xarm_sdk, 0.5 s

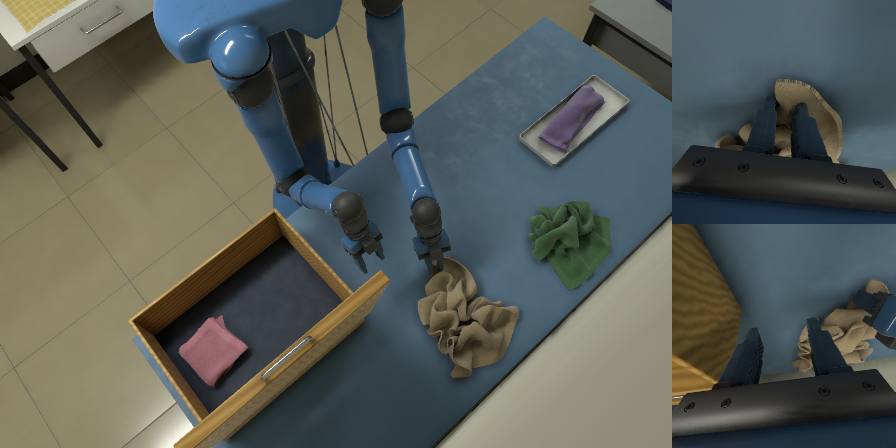R 506 -210 975, 37 0 -93, 1 100 0, 51. L 602 -46 838, 37 -10 -93, 41 91 7, 21. Base. Camera 952 -582 2425, -37 23 -90, 64 76 -7
right.set_servo_cartesian([506.1, -210.3, 975.0, -180.0, 21.7, 179.5])
right.set_gripper_position(459)
left.set_servo_cartesian([602.0, -45.9, 838.4, 175.7, 21.9, 154.0])
left.set_gripper_position(191)
base.move(0.0, 0.0, 0.0)

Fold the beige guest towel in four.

right.set_servo_cartesian([506.6, -210.5, 974.6, -180.0, 21.7, 179.5])
left.set_servo_cartesian([604.0, -39.4, 836.5, 175.3, 21.8, 153.7])
left.set_gripper_position(85)
base.move(-0.1, -0.1, 0.0)
